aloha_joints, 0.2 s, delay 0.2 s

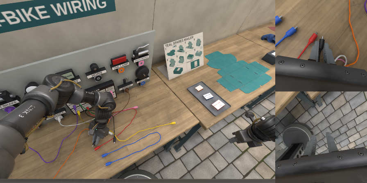R joints 84 81 -121 119 -51 -21 -65, 321 -489 953, 10 1 -100, 10 -99 0, 28. L joints 68 10 -129 73 -73 11 124, 353 250 828, -49 31 -81, 53 85 1, 14. Torso joints 906. Base. Head 0 52. Camera 126 0 1595, 62 0 -78, 0 -100 0
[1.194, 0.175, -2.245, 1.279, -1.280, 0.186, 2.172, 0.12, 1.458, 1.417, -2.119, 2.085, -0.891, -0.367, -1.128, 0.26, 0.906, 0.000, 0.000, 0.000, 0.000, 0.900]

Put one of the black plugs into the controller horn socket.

[1.298, 0.183, -2.275, 1.743, -1.315, -0.101, 2.310, 0.00, 1.460, 1.418, -2.118, 2.088, -0.894, -0.367, -1.126, 0.26, 0.905, 0.000, 0.000, 0.000, -0.001, 0.901]
